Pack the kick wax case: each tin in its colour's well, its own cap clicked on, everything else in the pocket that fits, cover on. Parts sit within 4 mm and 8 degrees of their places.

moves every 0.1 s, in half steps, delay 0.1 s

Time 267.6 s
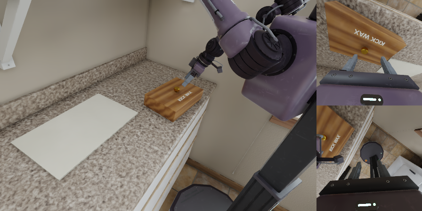C536 R609575445500600500599500512048e678478467 L548607453459590513471500404070e528498415

hold
hold
hold
hold
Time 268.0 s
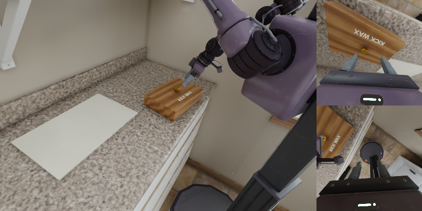C536 R609576445500600500599500512048e678478467 L548607453459590512471500404070e529497415

hold
L501500497
hold
hold
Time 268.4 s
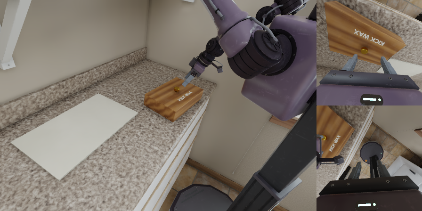C536 R609575445500600500599500512048e678478467 L548607453459590513471500404070e529497415

hold
hold
hold
hold
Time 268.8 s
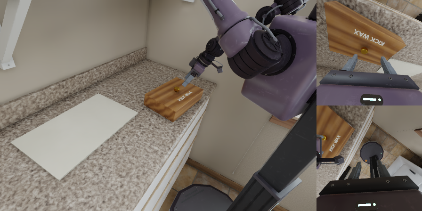C536 R609575445500600500599500512048e678478467 L548607453459590513471500404070e529497415

hold
hold
hold
hold
